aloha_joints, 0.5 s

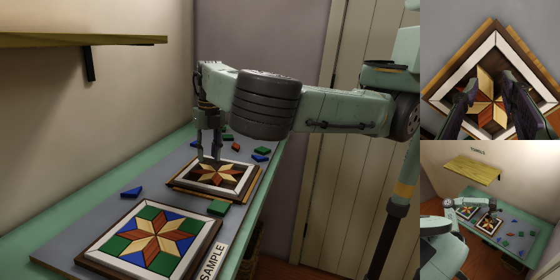R joints -58 99 87 117 81 89 -16, 658 -11 825, 0 0 -100, -70 -72 0, 37. Torso joints 596. Base. Camera 371 670 1164, 36 -86 -37, -92 -39 2
[-1.009, 1.723, 1.512, 2.047, 1.411, 1.551, -0.272, 0.31, 0.596, 0.000, 0.000, 0.000]

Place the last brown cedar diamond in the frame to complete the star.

[-0.774, 1.748, 1.508, 2.035, 1.389, 1.548, -0.547, 0.34, 0.596, 0.000, 0.000, 0.000]
